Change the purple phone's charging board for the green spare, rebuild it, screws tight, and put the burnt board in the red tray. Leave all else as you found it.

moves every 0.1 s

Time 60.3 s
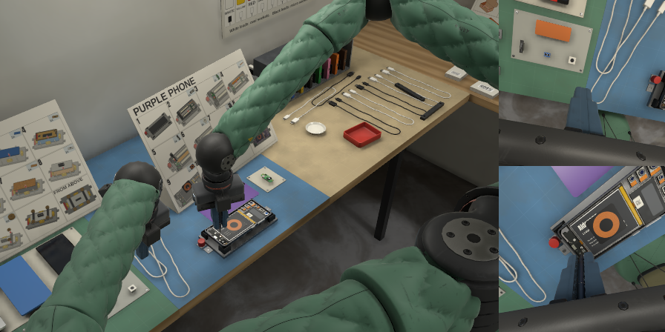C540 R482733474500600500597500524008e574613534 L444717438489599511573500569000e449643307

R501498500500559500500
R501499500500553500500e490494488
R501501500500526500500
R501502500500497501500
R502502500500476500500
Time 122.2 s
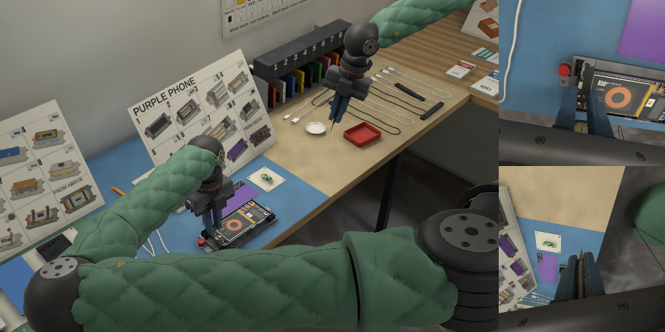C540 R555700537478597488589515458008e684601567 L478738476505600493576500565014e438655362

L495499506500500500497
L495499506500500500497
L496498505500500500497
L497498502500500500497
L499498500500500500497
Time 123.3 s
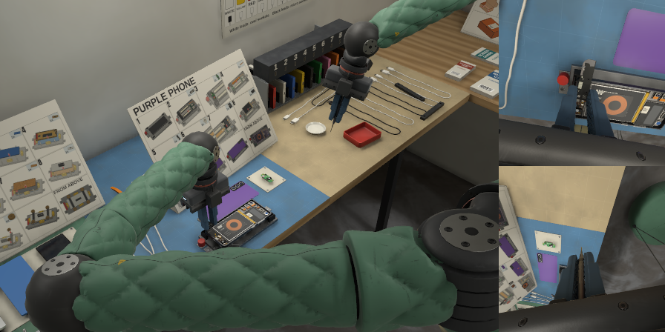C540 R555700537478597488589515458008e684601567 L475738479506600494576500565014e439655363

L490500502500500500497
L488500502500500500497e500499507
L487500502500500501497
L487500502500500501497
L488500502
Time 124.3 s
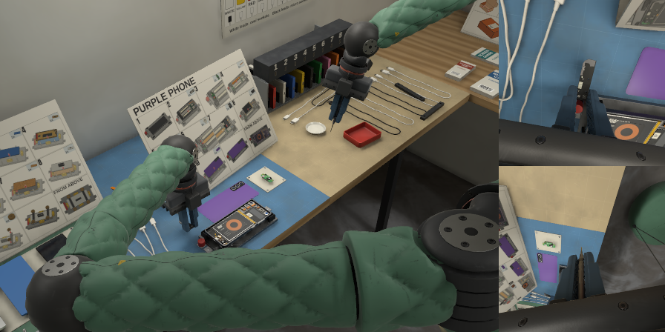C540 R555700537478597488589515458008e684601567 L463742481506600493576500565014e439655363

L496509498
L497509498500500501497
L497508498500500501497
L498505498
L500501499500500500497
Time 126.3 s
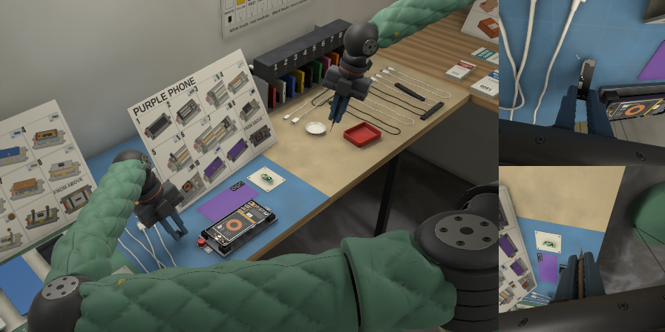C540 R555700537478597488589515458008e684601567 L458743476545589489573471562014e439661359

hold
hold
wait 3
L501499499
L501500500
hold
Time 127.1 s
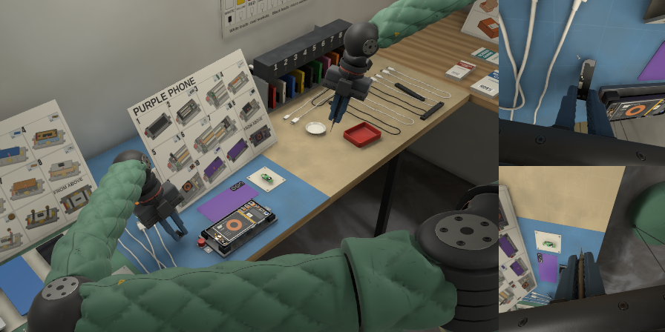C540 R555700537478597488589515458008e684601567 L458743475545589489573471562014e439661359

hold
L501498499499500500497
L501498499500500500497
L501498500500500500500
hold
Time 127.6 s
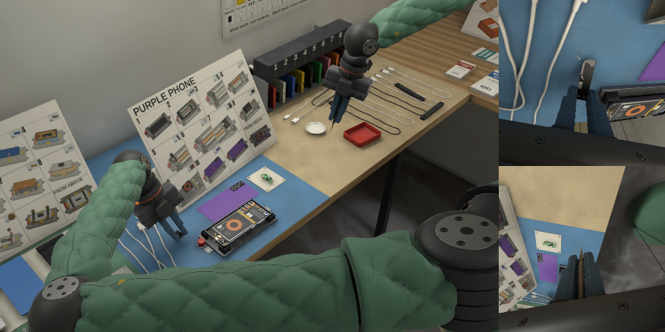C540 R555700537478597488589515458008e684601567 L458743475545589489573471562014e439661359

L502498500500500500497
L501498499500500500497
L501498499500500500497
L501499500500500500497
L503499502501500503497
L505500504502499507497
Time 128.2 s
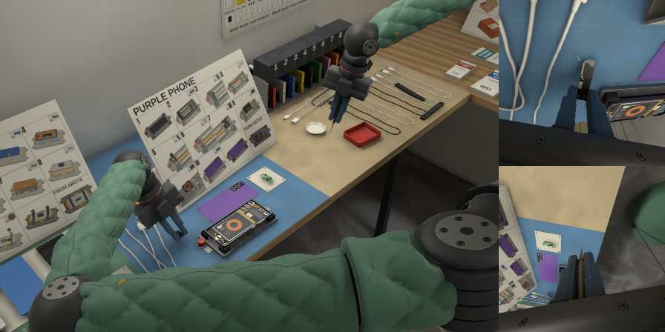C540 R555700537478597488589515458008e684601567 L458743476544589489573471562014e439661359

L508500506503498512500
L509500509503497515500
L510500510503497517500e499493513
L510501511504497518500
L511501511504498518500
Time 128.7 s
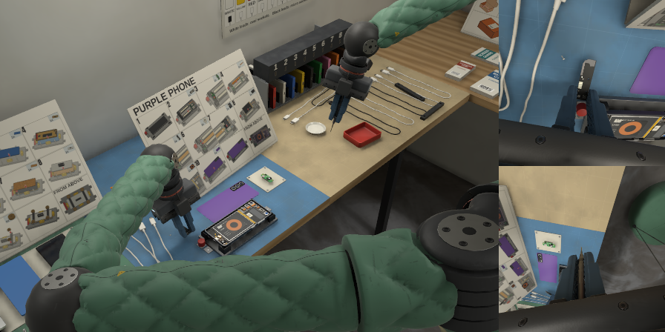C540 R555700537478597488589515458008e684601567 L462745480520598496575487564014e439657360

L511500510504498518500
L510499510504498517497
L509499509504497516497
L508501508503498513497
L508504507502499508497
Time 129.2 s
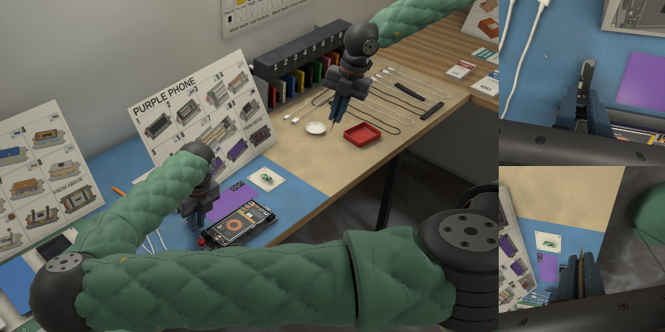C540 R555700537478597488589515458008e684601567 L467745485492600502574504567014e439657366

L507506506501500504497
L504506503
L502505501500500500497
L501503499500500500497
L502502499500500500497
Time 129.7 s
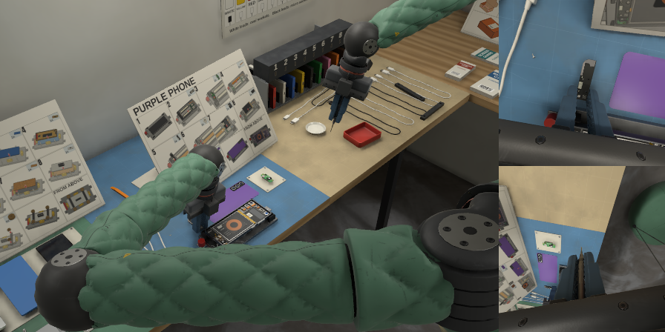C540 R555700537478597488589515458008e684601567 L468749487488599503574506567014e439658369

L501500499500500500497e500499506
L501500500500500500497
L501499500500500500497
L501499500500500500497
L501499500500500500497
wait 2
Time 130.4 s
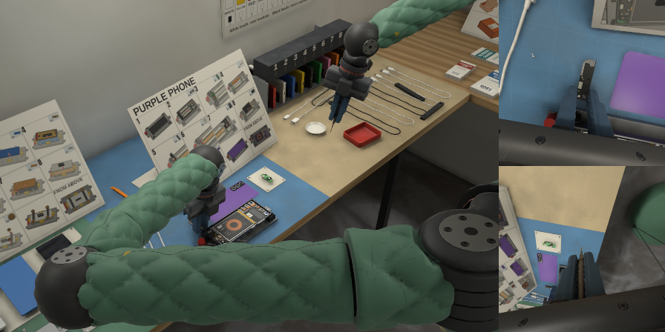C540 R555700537478597488589515458008e684601567 L469749487489599503574507567014e439657369

hold
L501498499500500500497
L501498499500500500497
hold
hold
L501499500500500500510
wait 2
L501499499
hold
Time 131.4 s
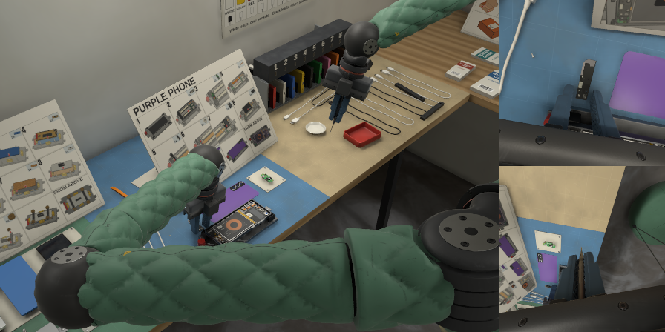C540 R555700537478597488589515458008e684601567 L469749487489599503574506567024e439657370

hold
L501498499
L501493499
L500487500
L498480500500499497500
L496476499499499493500
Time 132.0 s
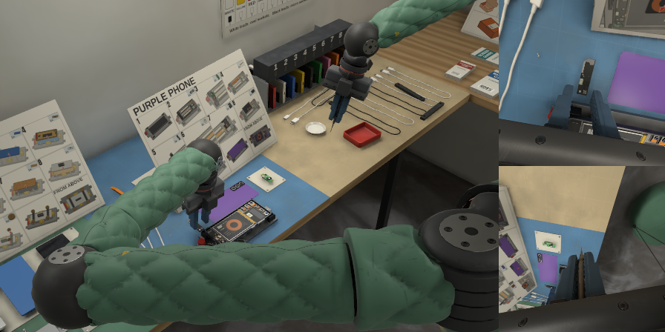C540 R555700537477597488589515458008e684601567 L468743487492600503573504568024e439656368

L494475499498498492500
L495479499498499493500
L497487499
L499494499499500499500
hold
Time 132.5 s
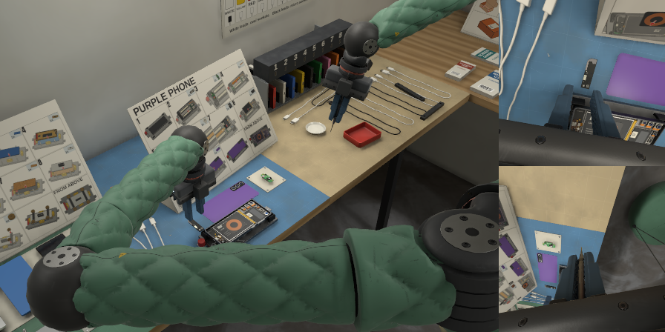C540 R555700537478597488589515458008e684601567 L466737487500600500573500568024e438654366

hold
R491501490501500499500 L495486491e499493495
R480503480501501498500 L488473482e499488485
R468505470502501497500 L481464472e499485472
R463506466502501496500 L479465465500500500497e500485465
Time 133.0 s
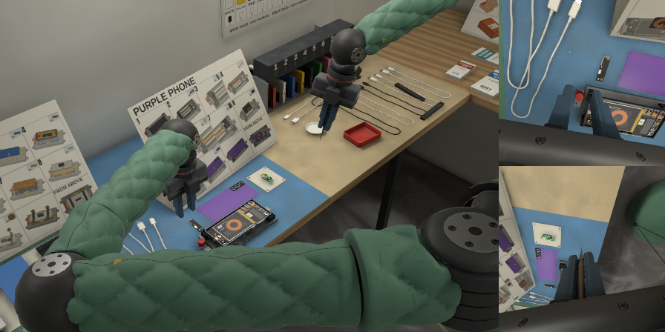C540 R546702529481598489590513458008e671598568 L461726479499600500573501568024e438649358

R461507465502501496500 L478470458502500501500
R461506465502501497500 L478476454503499503500
R462507464502501497500e431497489 L480486450504499504500
R463506465502501497500 L483492449504500504500
R463506466502501496500 L483495448504501504500
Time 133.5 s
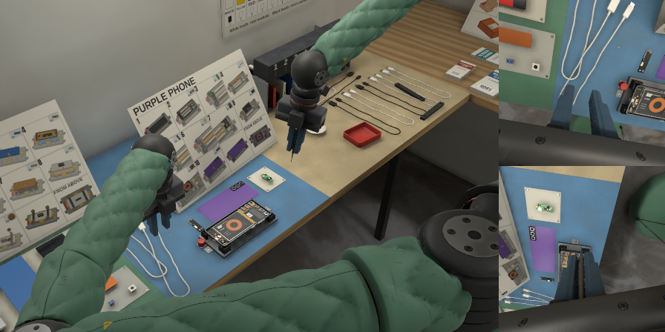C540 R525706511488599493589508456008e638594563 L449718454494600507573500569021e442644329

R463506467502501496500 L484496450504500505500
R463507467502501497500 L486497458503500504500
R463507466502502497500e438506476 L490497467502500503500
R463507467502502497500 L495497483
R462507466502501496500
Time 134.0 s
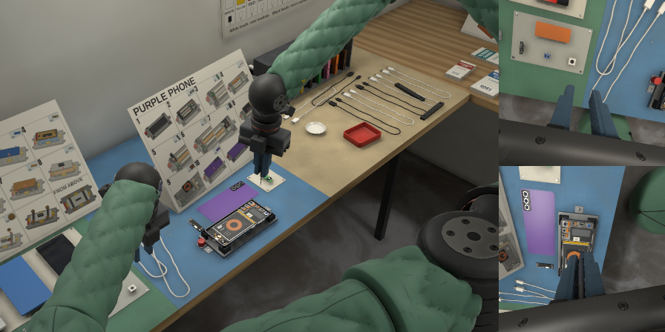C540 R505711493495600497589503454008e608594552 L443717438489599511573500568021e449644307

R462509465502501496500 L501498500500500500500
R464510467503501496500
R467514469
R472518473
R477524478500500500500
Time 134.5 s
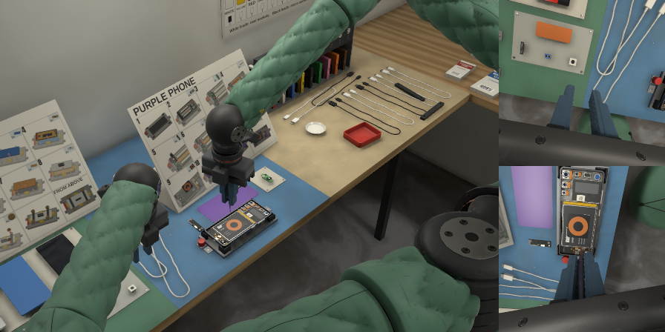C540 R487719478500600500588500453008e583601538 L443717438489599511573500569021e450644307

R482527483
R489523489
R494515494
R498509497
R501506499
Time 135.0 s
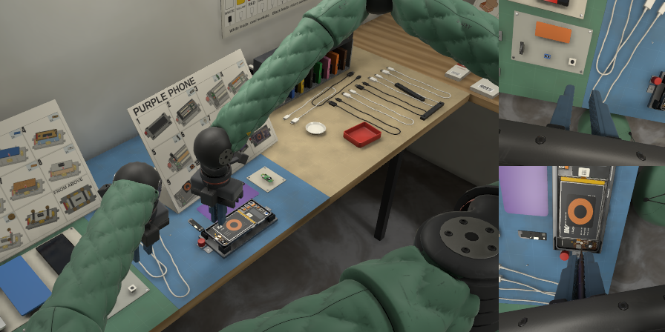C540 R482729473500600500588500453008e574609533 L443717438489599511573500569021e449644307

R502506499
R502506499
R501503500
hold
hold
hold
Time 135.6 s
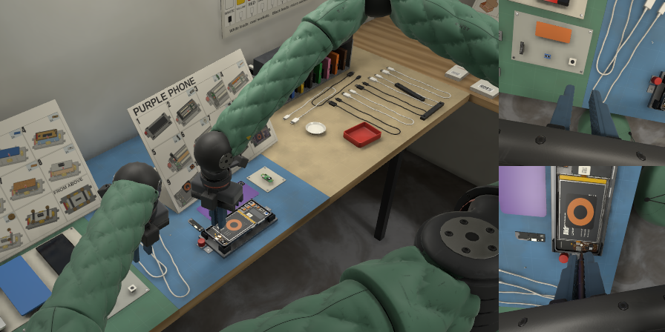C540 R482731473500600500588500453008e574611533 L443717438489599511573500569021e449644307

hold
hold
hold
L502498500
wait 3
R502499500
R502500500
R502501500
hold
R501500500
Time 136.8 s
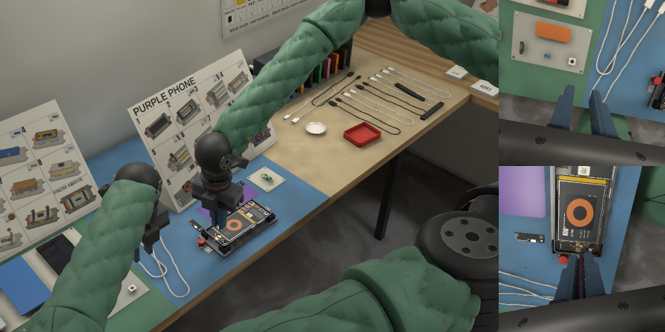C540 R482732473500600500588500453008e574611533 L443717438489599511573500569021e449644307

R501500500
hold
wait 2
R502499500
hold
hold
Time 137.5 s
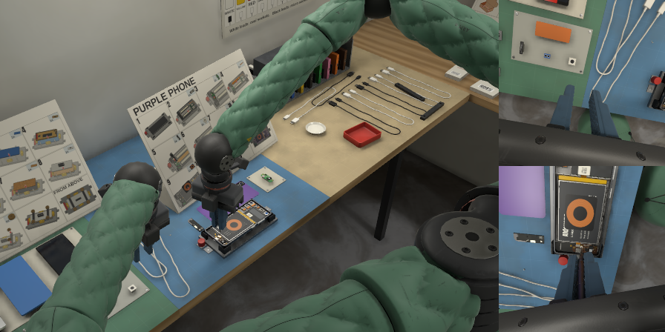C540 R482733474500600500588500453008e574612533 L443717438489599511573500569021e449644307

R501499499
R501500499
hold
hold
hold
hold
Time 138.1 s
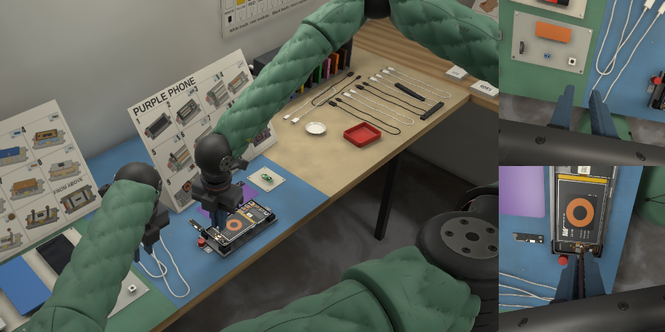C540 R482733473500600500588500453008e573612533 L443717438489599511573500569021e449644307

R502499500
R502500501
hold
hold
R502499500
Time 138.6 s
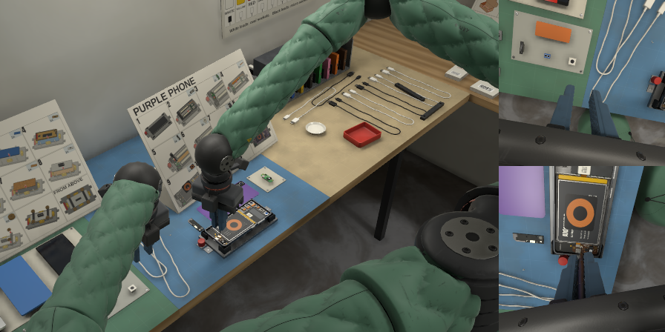C540 R482733474500600500588500453008e574612533 L443717438489599511573500569021e449644307

hold
R502499500500496500500
R502500500500489500500e495508497
R502500500500477500500
R502500500501465500500
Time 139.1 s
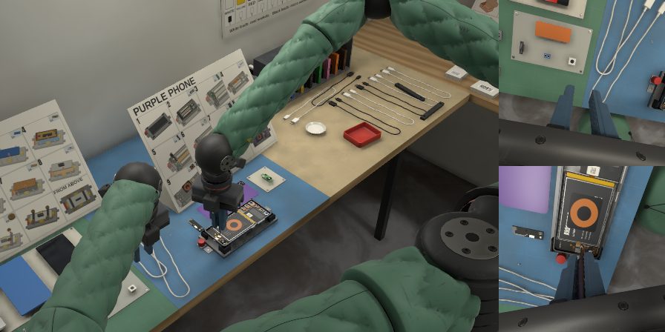C540 R482733474500600500593500463008e574612533 L443717438489599511573500569021e449644307

R503500500501457500500
R503500500500453500500
R503500500500459500500
R502500500500471500500
R502500500500480500500
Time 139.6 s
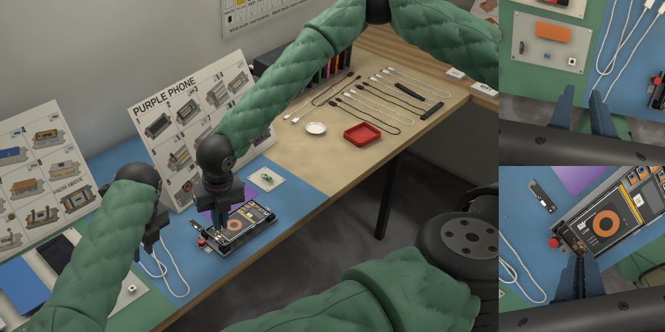C540 R482733473500600500593500536008e575617536 L443717438489599511573500569021e449644307

R502500500500483500500
R502500500500484500500
R502500500500485500500
R502500500500478500500e497508499
R502500501500466500500
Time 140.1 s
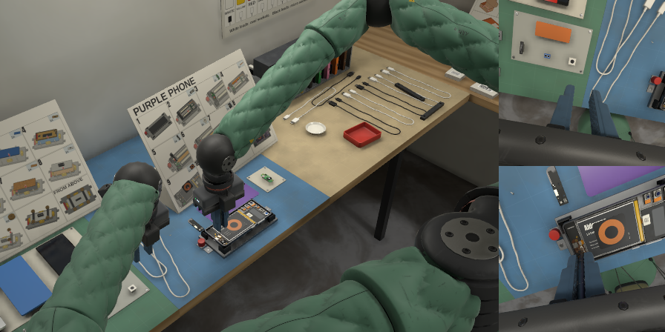C540 R483733474500600500577500563008e576618537 L443717438489599511573500569021e449644307

R502500501500464500500
R502500501500472500500
R502500500500480500500
R502500500500484500500
R501500500500484500500
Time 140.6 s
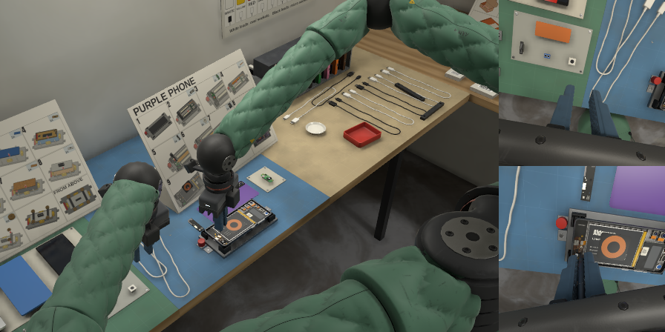C540 R483733474500600500540500592008e577621538 L443717438489599511573500569021e449644307

R501500500500484500500
R501500500500488500500
hold
hold
hold
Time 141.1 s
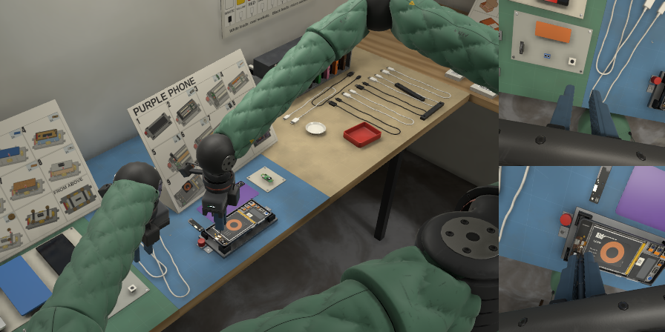C540 R483733474501600500525499597008e577622539 L443717438489599511573500569021e449644307

R502500500500479501500
R502500501500458501500e499511501
R501500501499449500500
R501500501500448500500
R501500501500448500500
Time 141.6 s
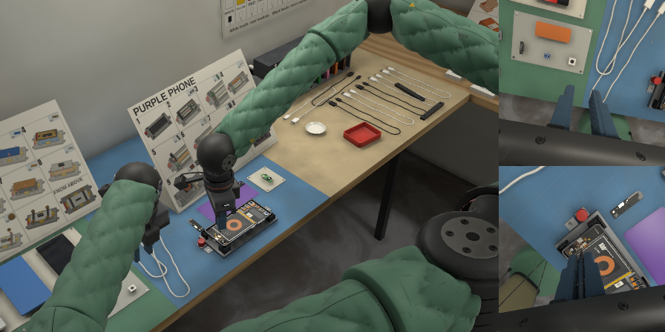C540 R483733474500600500461500592008e578624540 L443717438489599511573500569021e449644307

R501500501500447500500e497512499
R500500501500447500500
R500500500500448500500
R500500500500449500500
R500500500500448500500
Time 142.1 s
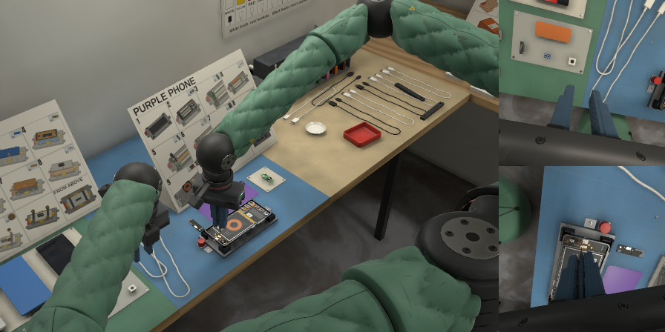C540 R482733475500600500403500524008e579627541 L443717438489599511573500569021e449644307

R500500500500447500500e496512498
R500500499500448500500
R501500499500449500500
R501500499500448500500e497509498
R501500499499447500500
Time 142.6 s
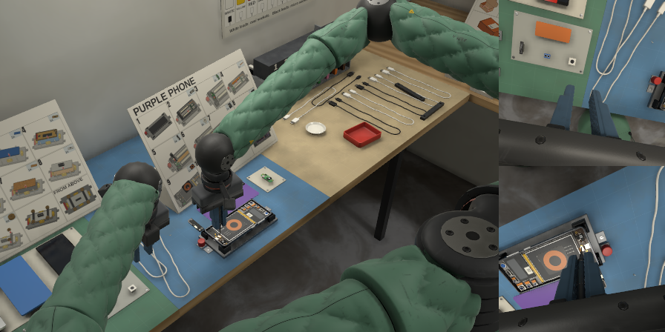C540 R482733475500600501423500437008e579630542 L443717438489599511573500569021e449644307

R501500499500447500500
R501500499500448500500
R501500499500450500500
R502500499500468500500
hold
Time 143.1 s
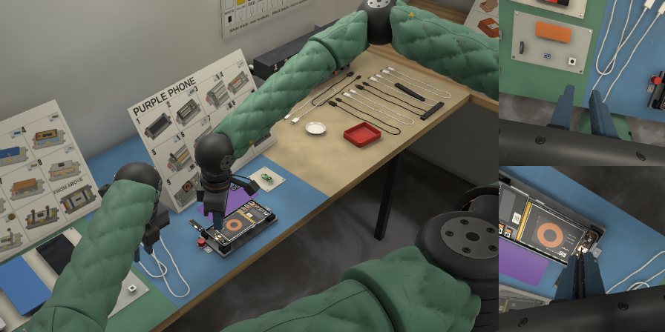C540 R481733474499600500494500400008e579632542 L443717438489599511573500569021e449644307

hold
R502500500500500499500
hold
hold
hold
hold
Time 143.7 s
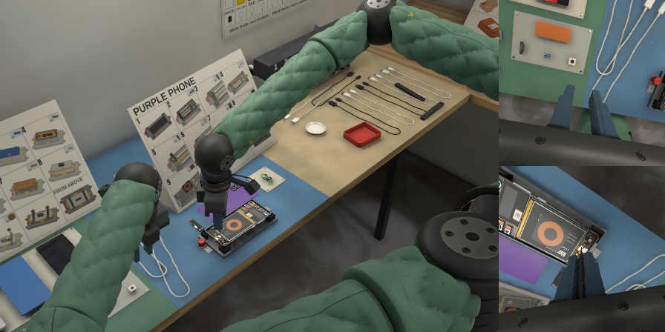C540 R481733474500600500496500400008e579632542 L443717438489599511573500569021e449644307

R502499500
R502497500500504500500e494501495
R502497500500523500500e494500495
R502497501500543500500
R502498501500554500500
R502498501500558500500e497501497
